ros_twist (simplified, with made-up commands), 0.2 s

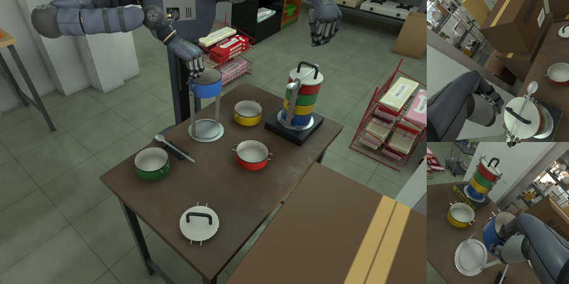R 396 40 225, 6 12 -99, 48 87 14, 0, tips 18 41 123, 21 55 127, 5 48 122, -12 47 121, -26 51 109. L 459 411 352, 0 0 -100, -99 -15 1, 0, tips 12 -43 119, 17 -49 125, 4 -49 125, -12 -51 122, -27 -53 109. Camera 1277 12 734, -72 8 -69, 10 99 0

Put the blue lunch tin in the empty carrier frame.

right_twist: {linear: {x: 0.000, y: -0.004, z: -0.146}, angular: {x: 0.00, y: 0.00, z: 0.00}}
right_gripper: {position: 0.000}
right_thumb: {thumb_x: 0.000, thumb_y: 0.000, thumb_z: 0.000}
right_index: {index_x: 0.000, index_y: 0.000, index_z: 0.000}
right_middle: {middle_x: 0.000, middle_y: 0.000, middle_z: 0.000}
right_ring: {ring_x: 0.000, ring_y: 0.000, ring_z: 0.000}
right_little: {little_x: 0.000, little_y: 0.000, little_z: 0.000}
left_twist: {linear: {x: 0.000, y: 0.000, z: 0.000}, angular: {x: 0.00, y: 0.00, z: 0.00}}
left_gripper: {position: 0.000}
left_thumb: {thumb_x: -0.003, thumb_y: 0.017, thumb_z: 0.013}
left_index: {index_x: 0.001, index_y: -0.007, index_z: 0.002}
left_middle: {middle_x: 0.000, middle_y: -0.006, middle_z: 0.000}
left_ring: {ring_x: 0.000, ring_y: 0.000, ring_z: 0.000}
left_little: {little_x: 0.000, little_y: 0.000, little_z: 0.000}
